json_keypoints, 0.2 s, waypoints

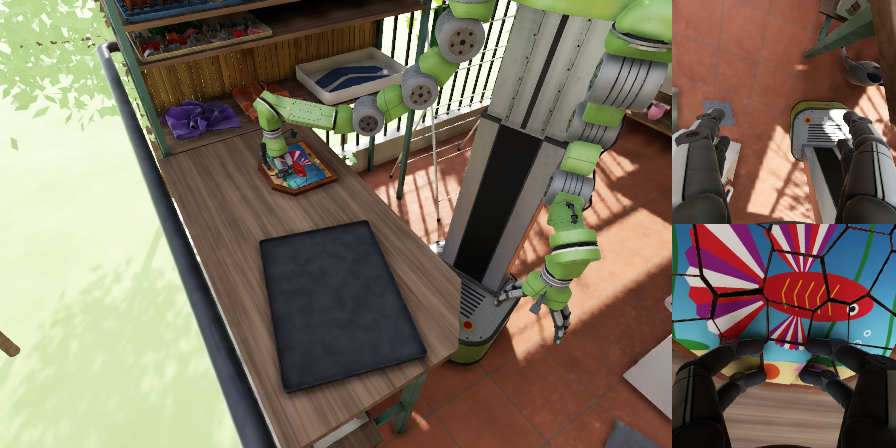R 419 -607 18, 0 0 -100, 14 99 0, 40, tips 19 -27 131, 18 29 131, -18 24 131, -18 -27 131. L 396 290 39, 0 0 -100, 0 -100 0, 126, tips 18 74 147, 18 -74 147, -18 -74 147, -18 74 147. Base. Camera 1077 291 872, -51 -48 -72, -68 73 -1
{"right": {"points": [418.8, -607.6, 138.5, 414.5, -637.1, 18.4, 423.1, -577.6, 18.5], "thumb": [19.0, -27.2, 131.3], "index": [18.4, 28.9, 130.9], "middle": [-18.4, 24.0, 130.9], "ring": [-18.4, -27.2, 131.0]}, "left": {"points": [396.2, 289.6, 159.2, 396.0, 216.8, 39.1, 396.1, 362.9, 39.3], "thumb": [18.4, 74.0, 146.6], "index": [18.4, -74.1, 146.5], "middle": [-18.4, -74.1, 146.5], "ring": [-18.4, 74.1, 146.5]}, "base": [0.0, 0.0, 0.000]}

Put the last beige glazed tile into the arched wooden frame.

{"right": {"points": [418.8, -607.6, 138.7, 414.3, -638.7, 18.6, 423.4, -576.1, 18.8], "thumb": [19.1, -29.2, 131.3], "index": [18.4, 30.9, 130.9], "middle": [-18.4, 26.0, 130.9], "ring": [-18.4, -29.2, 131.0]}, "left": {"points": [396.3, 289.7, 159.2, 396.0, 216.7, 39.2, 396.1, 362.8, 39.3]}, "base": [0.2, 0.1, 0.000]}
